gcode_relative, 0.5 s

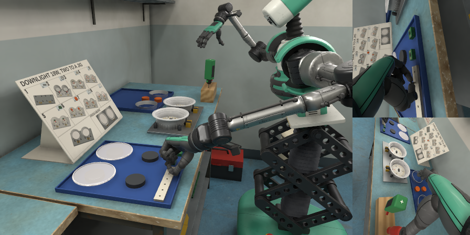R 436 -280 1066, 0 1 -100, 53 85 1, 96, tips 15 -37 106, 21 129 107, 4 131 108, -13 131 104, -31 124 84. L 464 526 799, 49 33 -80, -56 83 0, 0, tips 17 -36 106, 19 -55 108, 7 -44 68, -10 -41 60, -22 -40 55. Base. Camera 279 1169 1229, 22 -91 -36, -97 -24 0

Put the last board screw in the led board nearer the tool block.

T2 G91 G1 X0.0 Y0.0 Z-1.0
